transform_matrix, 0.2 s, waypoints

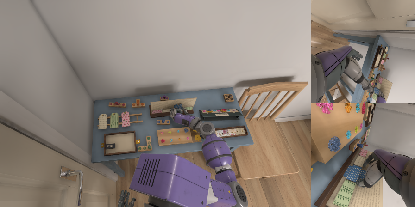R 101 -602 73, 38 -84 -39, 91 40 1, 32, tips 15 16 124, 15 83 125, 6 43 73, -10 41 65. L 211 -111 64, 1 -99 14, -58 11 81, 96, tips 15 12 123, 21 -106 124, 4 -106 125, -13 -107 122. Base. Camera 89 -126 979, 14 -46 -88, -96 -29 0
right matrix: -0.148 0.915 0.376 0.101 0.356 0.404 -0.842 -0.602 -0.923 0.009 -0.386 0.073; gripper: 0.032; thumb: 0.015 0.016 0.124; index: 0.015 0.083 0.125; middle: 0.006 0.043 0.073; ring: -0.010 0.041 0.065
left matrix: 0.818 -0.575 0.007 0.211 0.087 0.113 -0.990 -0.111 0.568 0.810 0.142 0.064; gripper: 0.096; thumb: 0.015 0.012 0.123; index: 0.021 -0.106 0.124; middle: 0.004 -0.106 0.125; ring: -0.013 -0.107 0.122
base: 0.000 0.000 0.000

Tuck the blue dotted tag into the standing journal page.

right matrix: -0.149 0.915 0.374 0.100 0.360 0.403 -0.841 -0.603 -0.921 0.009 -0.390 0.073; gripper: 0.041; thumb: 0.015 0.007 0.124; index: 0.015 0.082 0.125; middle: 0.006 0.043 0.074
left matrix: 0.818 -0.575 0.006 0.211 0.087 0.112 -0.990 -0.111 0.569 0.810 0.142 0.064
